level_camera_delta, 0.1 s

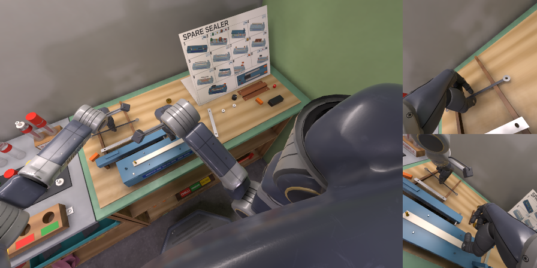R -114 548 328, 0 100 0, -49 0 87, 15, tips 17 26 106, 17 68 108, 6 43 74, -10 40 66, -22 39 59. L -365 653 411, 0 100 0, 50 0 -87, 2, tips 15 -34 124, 16 -58 125, 6 -44 68, -10 -41 61, -21 -40 56. Base. Head -30 60. Camera 684, 0 87 50, 100 0 0

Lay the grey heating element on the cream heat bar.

R500500500500500500501t500500500i500500500m500500500r500500500l500500500 L500500500500500500502t500501500i500498500m500499503r500500502l500500501 B500500500
